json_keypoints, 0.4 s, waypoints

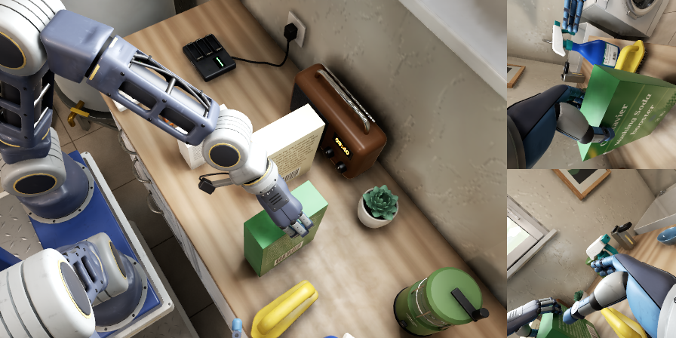R 403 -402 243, 81 57 9, 58 -81 -10, 81, tips 13 -10 103, 18 89 104, 3 90 105, -11 90 102. L 559 -244 199, 40 0 -92, 1 100 1, 54, tips 16 -6 105, 18 -73 106, 3 -73 105, -11 -72 103. Camera 322 -438 964, 27 36 -89, 84 -55 4
{"right": {"points": [305.3, -471.3, 231.4, 373.7, -361.8, 247.7, 432.2, -443.0, 237.5], "thumb": [12.5, -10.3, 103.3], "index": [17.8, 89.0, 104.3], "middle": [3.3, 89.6, 105.3], "ring": [-10.6, 89.9, 102.2]}, "left": {"points": [511.0, -244.4, 308.9, 559.3, -207.3, 199.2, 558.5, -281.0, 198.6], "thumb": [15.8, -6.3, 104.7], "index": [18.1, -72.6, 105.5], "middle": [3.5, -72.5, 105.3], "ring": [-10.6, -72.2, 102.6]}}

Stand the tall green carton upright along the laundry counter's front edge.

{"right": {"points": [305.0, -471.2, 231.6, 373.3, -361.7, 247.9, 431.8, -442.9, 237.9]}, "left": {"points": [509.1, -245.0, 343.1, 558.0, -215.6, 233.5, 557.4, -274.5, 233.3], "thumb": [14.0, -45.3, 94.7], "index": [17.4, -50.2, 102.3], "middle": [4.0, -60.7, 103.2], "ring": [-9.6, -67.1, 101.5]}}
